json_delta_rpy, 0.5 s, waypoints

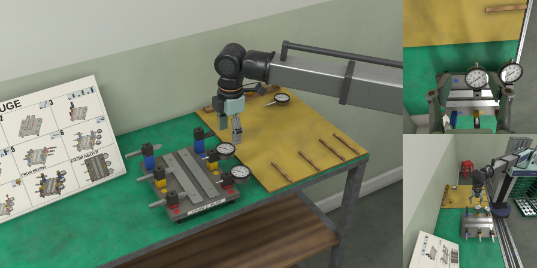R 575 -570 135, 0 0 -100, 2 100 0, 66. Base. Camera 1103 341 926, -35 -72 -60, -89 45 -3

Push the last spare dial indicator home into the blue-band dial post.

{"arm": {"position": {"x": -178.7, "y": -114.8, "z": 9.9}, "rotation": {"roll": 0.2, "pitch": 0.2, "yaw": 0.7}}, "base": {"forward": 0.1, "left": 0.0, "turn_left": 0.0}}
